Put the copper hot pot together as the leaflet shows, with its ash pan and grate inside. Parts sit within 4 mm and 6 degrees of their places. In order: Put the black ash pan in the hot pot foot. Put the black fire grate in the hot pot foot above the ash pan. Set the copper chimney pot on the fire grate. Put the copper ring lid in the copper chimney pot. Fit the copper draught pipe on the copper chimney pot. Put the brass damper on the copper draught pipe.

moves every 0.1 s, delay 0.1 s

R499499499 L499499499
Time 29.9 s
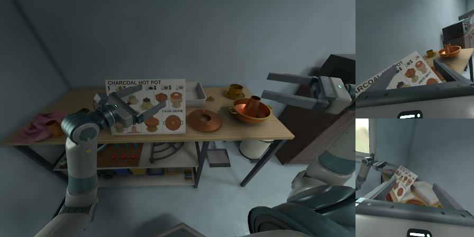C541 R576547350417507556555492583128e627624294 L474566364560507580577523441128e412636278

R499497499 L499496499
R499490499e500492500 L499490499e500491500
R500481498e500483500 L500481498e501482500
R500471498e501473501 L500472498e501474501
R500465498e503467502 L500465498e500468504
R499466498e502468502 L499466499e500468503
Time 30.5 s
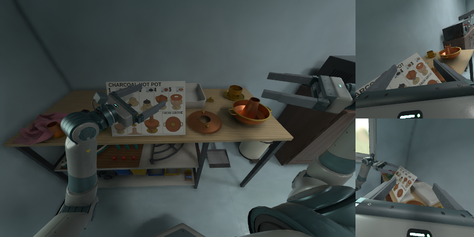C541 R576546349417507556555492583128e627624294 L474565364560507580577523441128e412635278

R499467499e501469501 L499467499e500469502
R499469499e500471500 L499470499e500471500
R499469498e500471500 L499470498e500471500
R499472498e499473499 L499472498e500472499
R499477498e495478498 L499477498e501476495
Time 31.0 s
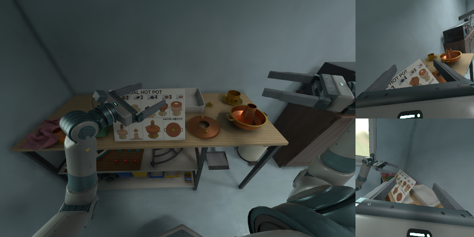C541 R576545350417507556555492583128e628623295 L474564364560507580577523441128e411635279

hold
hold
hold
hold
L500498499
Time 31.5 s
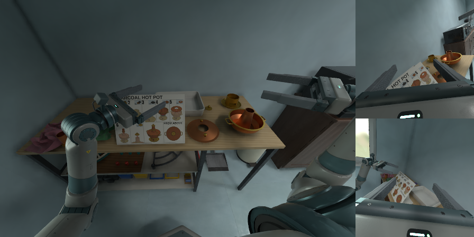C541 R576547349417507556555492583128e627624294 L474566364560507580577523441128e412636277

hold
hold
B501501501
B506505508
B514513520
B524523533
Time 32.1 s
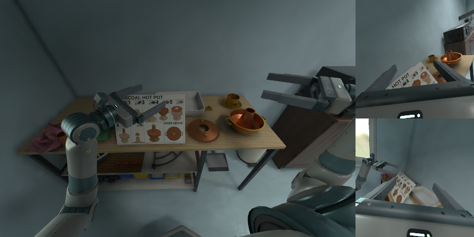C541 R575547350417507556555492583128e626624295 L474565364560507580577524441128e411636278

B533532545
B540539554
B544544561
B546547565
B545547565
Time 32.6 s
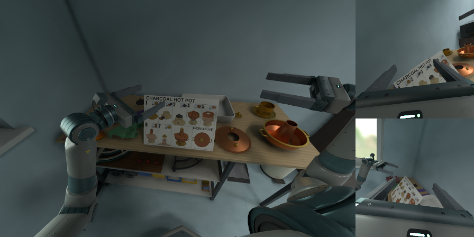C541 R575547350417507556555492583128e626624294 L473566364559507580577523441128e411636277

B543544562
B540540557
B534534549
B526526537
B517516524
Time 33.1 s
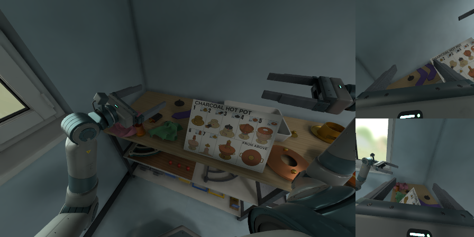C541 R576547349417507555555492583128e628624293 L474566364560507580577523440128e413636277

hold
hold
hold
R493498507499500500460 L502490498500501500460 B501501500
R481497518498501498460 L499479497500503500460
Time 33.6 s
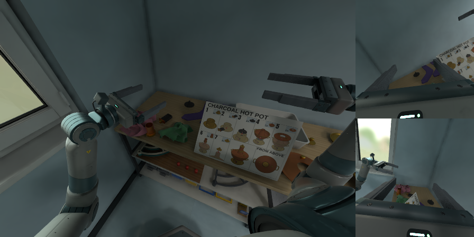C541 R576547349417507556555492583128e626624294 L474565364560507580577524440128e411636278

R469495533494504496460 L497459494501508500460
R464495545490507494460 L498442491502512500475
R461495553487510492467 L498428488503514499500
R458496558485512491500 L495423487503513498500
R460497555486512491500 L491429488502510497500e485447534
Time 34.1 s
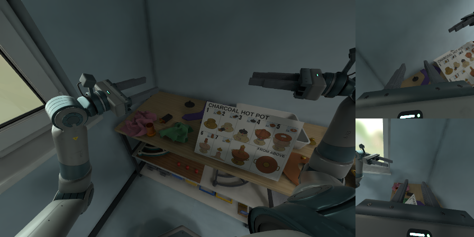C541 R568546360420514558558496581046e633614299 L475553362566506575572524435064e406624288

R464498550487512491500 L490435489502507497500
R470499543488511492500 L491443490502505497500
R476500535490509493500e521423511 L493453492
R482501528492508495500 L494462493501500498500
R486501523494507496500 L494469494
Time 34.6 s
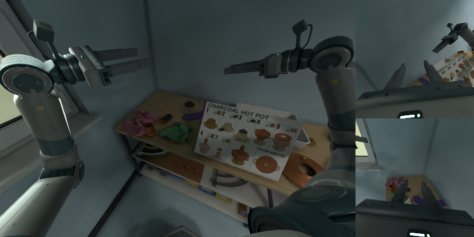C541 R552545382433537564570503572046e645582306 L471526358575502566564524427064e401605299

R489501521494506497500 L494472494
R489501521494506497500 L494472494501499499500
R486501521493506497500e468506544 L493471494500498498500
R480503529491508495500e450512561 L491462493500495499500e497466512
R473505536488510493500e436507570 L488452490499492500500e494451515
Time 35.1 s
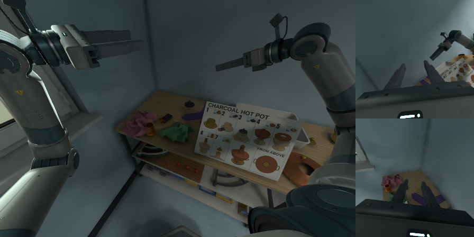C541 R547546391440546565576506565046e642570315 L469514357574501567565523428064e399595303

R466509543485512492500 L487443487498489502500e490433516
R462512547483514491500 L485440484496486504500e487420514
R459517547482515491500 L486447483496487504500
R458522545481516491500 L490458483498490504500
R457529541481517492500e431479542 L494474487499494502500
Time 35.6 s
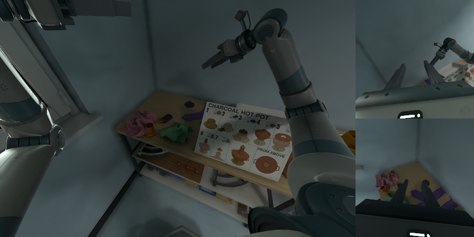C541 R535551408455564562585510551046e616570340 L465495353564505577574523437064e395571308

R457534537481518492500e436477534 L497486492
R457540532481518493500e439479528 L498494496
R457544526481518494500e443479523
R457549519481519495500e444485519
R458552513481519496500e443492516
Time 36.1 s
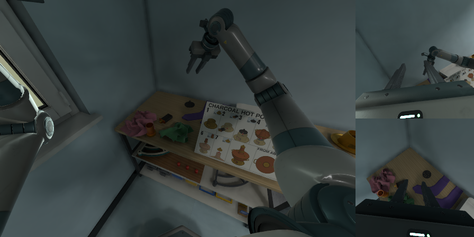C541 R518565422475583550595512528046e591562354 L464488350560507580577523441064e394561308

R458555507482520497500e445496513
R458558502482520498500e447499510
R458560497483520499500
R459560493484521500500
R459561489485521500500
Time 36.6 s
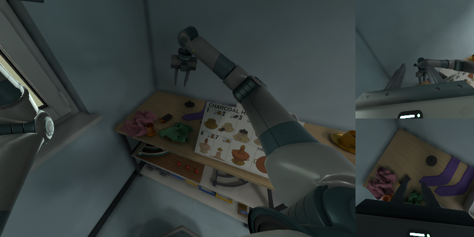C541 R503584426489594533599511502046e570559359 L464488350560507580577523441064e394561308

R459562486485522500500
R459563484486523500500
R459564482487523500500
R459564480489524500500
R460565478490524500500
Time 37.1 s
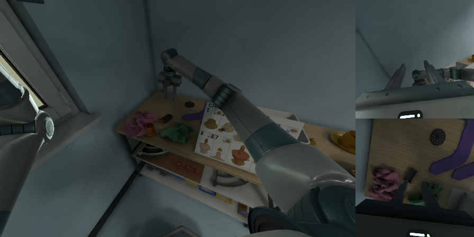C541 R486611421497599512594507468046e551568359 L464488350560507580577523441064e394561308

R463563478492523500500
R466561479493522499500
R473551483495518499500
R481539488
R490525493499506499500
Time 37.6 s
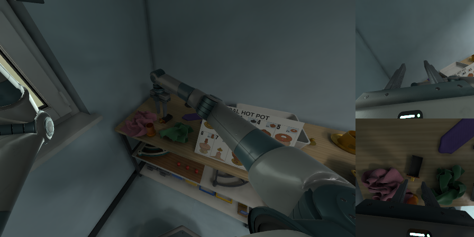C541 R472636414499600501580501440046e534578355 L464488350560507580577523441064e394561308

R496513496
R499505498
hold
hold
hold
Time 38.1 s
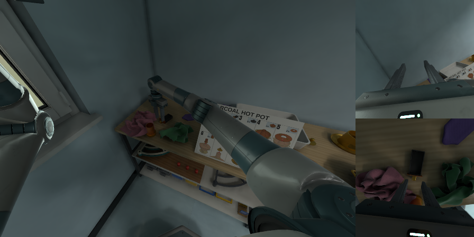C541 R469643412500600500577499436046e531581354 L464488350560507580577523441064e394561308

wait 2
R501498498 L501498498
R501497497 L501498497
hold
R501498497
L501499498
hold
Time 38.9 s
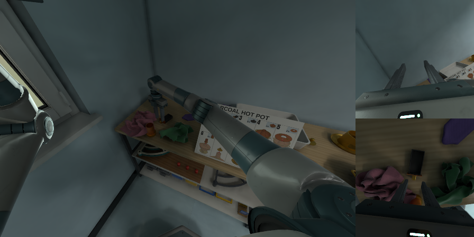C541 R469642412500600500577500436046e531581354 L464488349560507580577523441064e394561308

hold
R502508500500500500492
R502517502
R503526503500501500500
R504529504
R503525503
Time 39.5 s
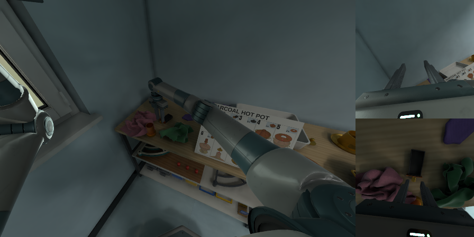C541 R469645412501600500577499436038e531582354 L464488349560507580577523441064e394561308

R503518502
R502510500
hold
R501501499
R501500499501500500462
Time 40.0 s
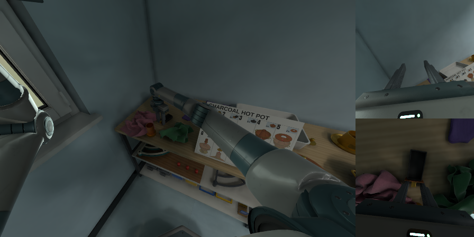C541 R470654414500600499576499436038e530585353 L464488349560507580577523441064e395561308

hold
hold
hold
hold
hold
R502491497500501500500
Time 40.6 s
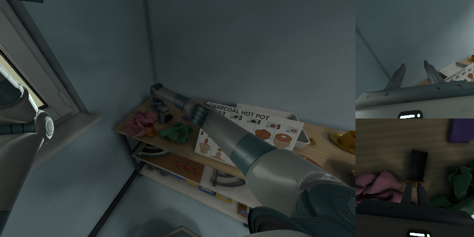C541 R470654414500600500576500436015e530585353 L464488349560507580577523441064e394561308

R503482494
R507467488500500500500
R512454480500498500500e526496507
R518444475500493500500
R521437472499488500500e536484510
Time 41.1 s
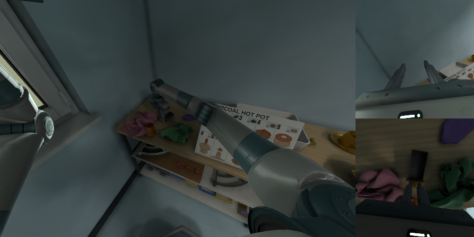C541 R472645410500600501577500436015e536584354 L464488349560507580577523441064e395561308

R522432475499482500500e537464513
R522429481499480500500e534448514
R522428494499482500500e526434513
R521430507499486500500e516432509
R520437519499494500500
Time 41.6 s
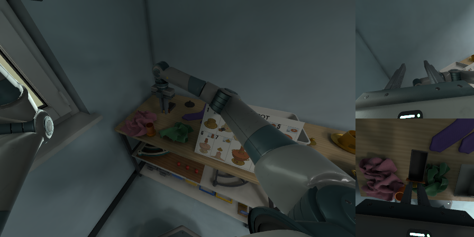C541 R480619404500600501589501454015e551571359 L464488349560507580577523441064e394560308

R517447525499501500500
R514461523500504500500
R511473518
R507484510
hold
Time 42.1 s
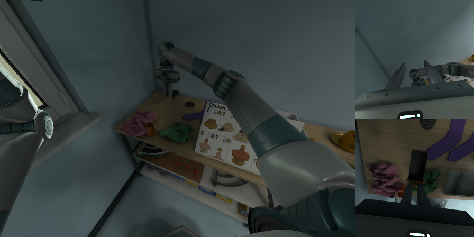C541 R486602412500600500589500455015e551554360 L464488349560507580577523441064e394560308

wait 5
R500499499
hold
hold
B500499500
B499494494
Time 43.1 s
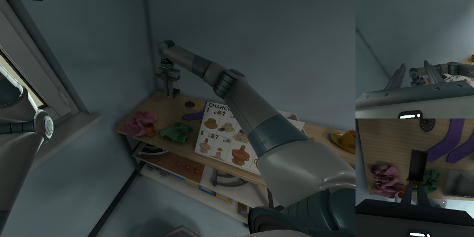C541 R487600413500600500589500454015e551553360 L464488349560507580577523441064e394560308

R500499499 B499485483
B498474470
B497464459
B495455448
B493447438
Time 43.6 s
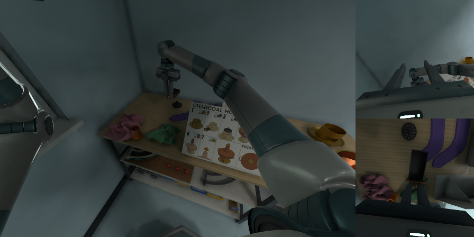C541 R487601413500600500589500454015e547553360 L464488349560507580577523440064e392560306

B492440430
B492435424
B491432420
B490431418
B490432419
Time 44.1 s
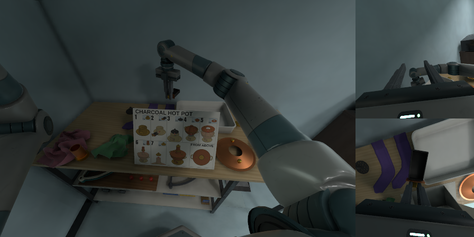C541 R487601413500600500589500454015e544552360 L464488349560507580577523440064e389560303

B491434422
L499498496 B492438426
B493443433
B494450442
B496459452
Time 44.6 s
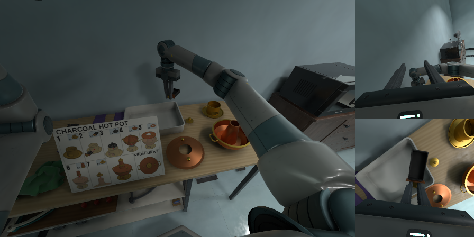C541 R486601413499600500589501454015e545553360 L464488349560507580577523441064e389560305

B497469463
B498480475
B499490488
hold
hold
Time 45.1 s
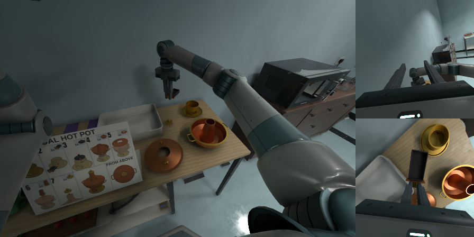C541 R486601413499600500589501454015e549553360 L463488349560507580577523441064e393560308

hold
hold
hold
hold
hold
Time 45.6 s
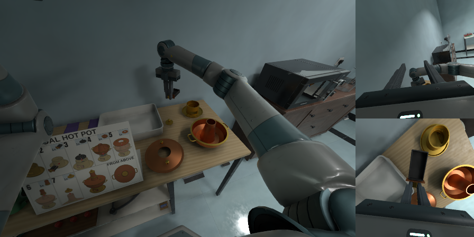C541 R487601413500600500589500454015e551553360 L464488349560507580577523441064e394560308

hold
R507502499500499500500 L492505499499499500500
R515506499500498500500 L484513500498498500500
R529514499500492500500 L469526502495494501500
R539520499500485500500 L457536503491491502500
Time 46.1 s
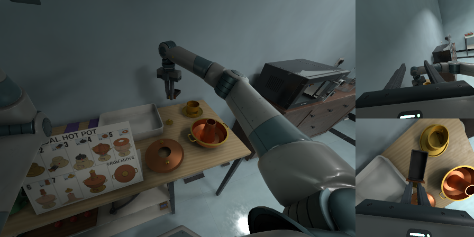C541 R489602413500600500590500456015e552553360 L461490350559508581578522441064e393561308

R551526498500479500500 L446544504488488502500
R558530496500476500500 L441549504486487502500e459522470
R564532493500475500500 L440551505486487502500e453521463
R566533491500474500500 L440551505486487502500
R568532490500474500500 L439551505487487501500
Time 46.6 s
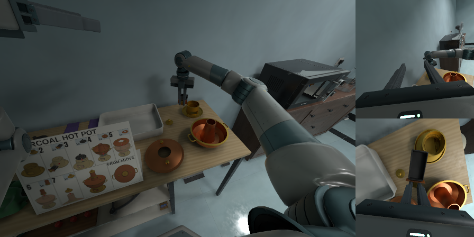C541 R509613413500600501598500483015e572560359 L440508352545522586586516451064e380569298

R566531489500474500500 L439550504487488501500
R560528490500476500500 L439551505488488500500e462523455
R551525491500479500500 L439550505488489500500e463522453
R537521493500486500500 L439550504489489499500
R524516495 L438550504489489498500
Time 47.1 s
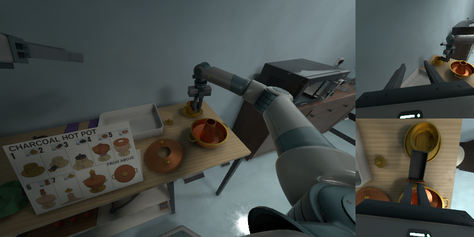C541 R533625410499600501599501515015e594567352 L417528354531537587593509463064e364578282

R512511497 L439550504490489498500
L439550505490489498500
R502501499 L440550504491490498500
L440549504492490498500
L440549504493491498500e492525468
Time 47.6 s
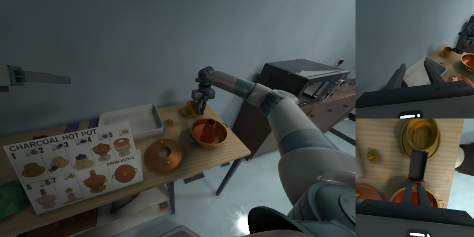C541 R537629409499600501598501519015e600569350 L393548357521548585597502476064e356588267

L440549504493490498500e494524470
L441549504494491498500e496523472
L441549504494491498500
L441548504495491498500
L440548504496490499500
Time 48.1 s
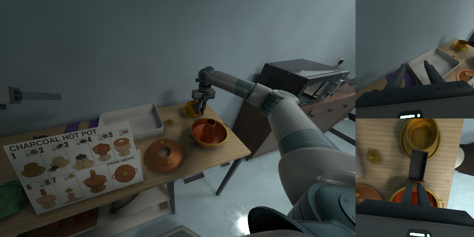C541 R538629409499600501598501519015e600569350 L370567359512555583599497487064e353597254

L440548504497490499500
L441548504497491499500
L440547504498491499500e502516484
L440547504499491499500
L441547504499491499500
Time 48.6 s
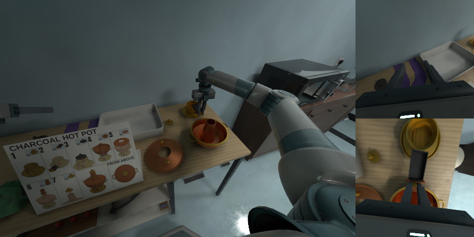C541 R538629409499600501598501519015e600569350 L349584361505558581600495498064e352603244

L440547504500491500500
L440547504500490501500
L440546504501490501500
L440546504502490501500
L440546504502490502500e508511504
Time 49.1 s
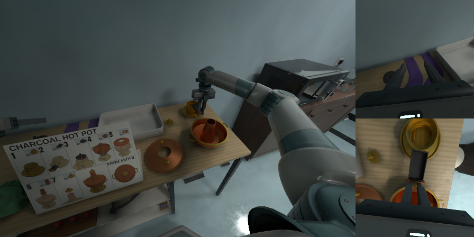C541 R538628409499600501598501519015e600569350 L325603363496559581599494510064e353607240

L440546504503490503500e509511507
L441546503503490503500e509509510
L440545503504490504500e509507512
L441545503504490505500
L444543503505491505500
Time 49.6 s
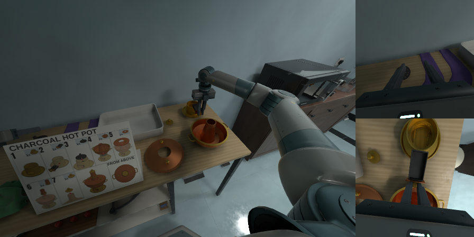C541 R538629409499600501598501519015e600569350 L299623365483555582597496523064e356611241

L450540503504491505500
L462533503503493504500
L476525504
L487514503
hold
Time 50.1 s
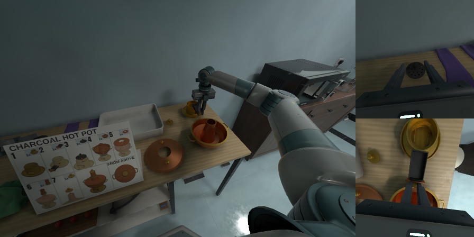C541 R538629409499600501598500519015e600569350 L283637366473551582595499531064e358611247

hold
hold
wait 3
R501499500 L502497500
R502499500 L502497501
hold
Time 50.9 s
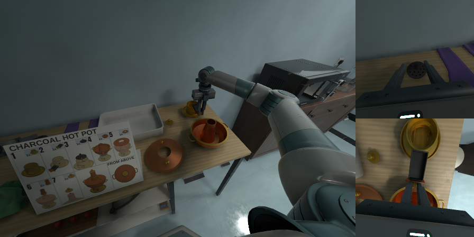C541 R538629409499600501598501519015e600569350 L282638367472550582595500532064e359610249

hold
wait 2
R500504499501499500500
R500510499
R500520499
R501527499
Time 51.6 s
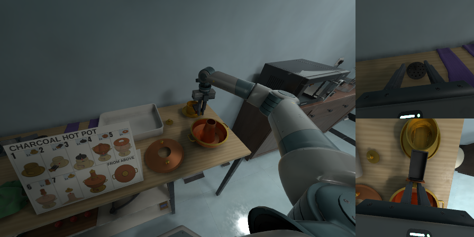C541 R538630409499600501598500520015e600569350 L282638367472550582595500532064e359610249

R501532499
R501534499501500500500
R501533499
R500530499
R500523499
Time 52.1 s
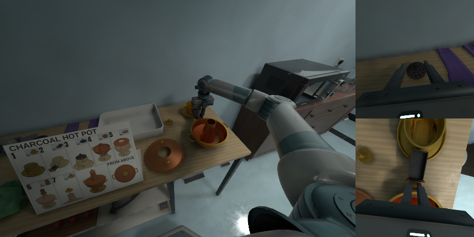C541 R538642409500600501598500520015e600575349 L282638367472550582595500532064e359610249

R500516500
R500509503
R499504507
R498501512
R497499516
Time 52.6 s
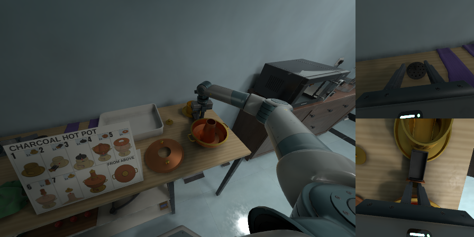C541 R538649410500600502598500520015e599578349 L282638367472550582595500532064e359610249

R496499522
R495499528
R493499534
R493499537
R493499534
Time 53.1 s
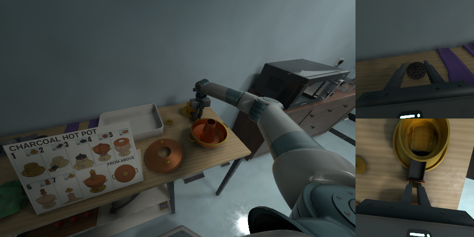C541 R536649419499600501598501520015e591577352 L282638367472550582595500532064e359610249

R495499528
R496500521
R498499515
R499500509
hold
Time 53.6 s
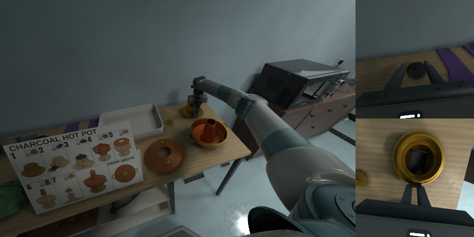C541 R534649430499600501598500520015e578576356 L282638367472550582595500532064e359610249

hold
hold
hold
R501499499500500500525
hold
hold
